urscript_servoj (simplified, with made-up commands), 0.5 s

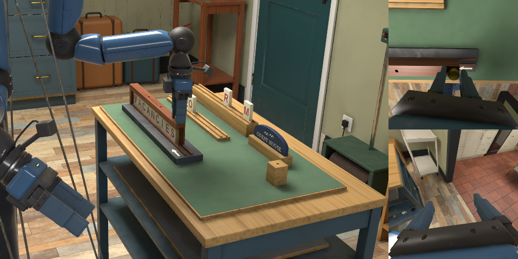R joints 60 -11 111 50 -80 91, 402 -439 223, 80 12 -58, 34 -90 28, 94. L joints 19 -14 113 0 -99 -167, 332 304 124, 0 0 -100, 53 -85 0, 34. Torso joints 812. Base. Camera 793 -1176 720, -25 89 -38, 96 29 4
right: servoj([1.0516, -0.1847, 1.9390, 0.8802, -1.3910, 1.5904])
right: rq_move(0)
left: servoj([0.3402, -0.2464, 1.9741, 0.0022, -1.7277, -2.9207])
left: rq_move(164)
set_torso([0.812])
set_base([0.000, 0.000, 0.0000])

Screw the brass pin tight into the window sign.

left: servoj([0.3400, -0.2490, 1.9763, 0.0025, -1.7257, -2.5094])
set_base([0.000, 0.000, -0.0003])
